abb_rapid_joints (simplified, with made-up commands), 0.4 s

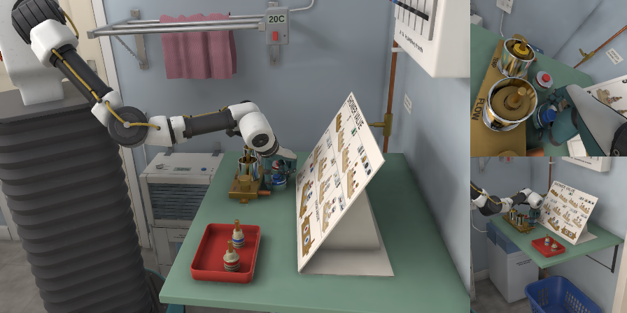R joints 23 30 68 51 -64 -41, 524 -422 19, 0 0 -100, 91 42 0, 48, tips 15 14 124, 24 76 126, 6 78 126, -10 40 66, -22 39 59. Torso joints 448. Base. Camera 10 -1321 592, 36 83 -43, 90 -42 -7
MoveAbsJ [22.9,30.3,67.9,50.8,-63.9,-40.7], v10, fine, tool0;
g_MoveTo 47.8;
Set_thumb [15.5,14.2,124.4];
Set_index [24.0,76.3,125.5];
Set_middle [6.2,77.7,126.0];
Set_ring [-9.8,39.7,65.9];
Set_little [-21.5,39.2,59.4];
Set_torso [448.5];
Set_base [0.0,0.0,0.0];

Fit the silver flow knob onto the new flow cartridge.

MoveAbsJ [22.4,30.8,69.6,50.7,-64.8,-39.5], v20, fine, tool0;
g_MoveTo 30.5;
Set_thumb [16.9,36.0,120.4];
Set_index [23.0,67.1,124.0];
Set_middle [6.2,66.9,122.6];
Set_ring [-9.8,39.7,62.8];
Set_little [-20.5,39.2,56.4];
